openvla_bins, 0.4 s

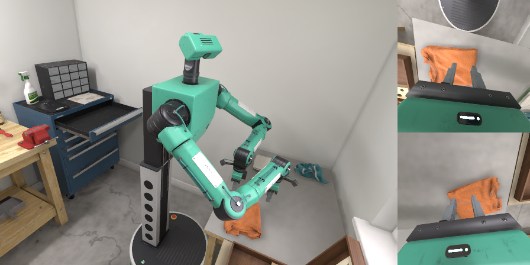R 367 337 1103, -10 88 47, -35 41 -84, 36. L 197 298 1155, -11 88 47, 35 -41 84, 36. Base. Camera 1740, 10 -88 -47

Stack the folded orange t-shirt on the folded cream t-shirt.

115 137 177 131 113 119 83 129 148 163 130 110 117 84 128 128 128
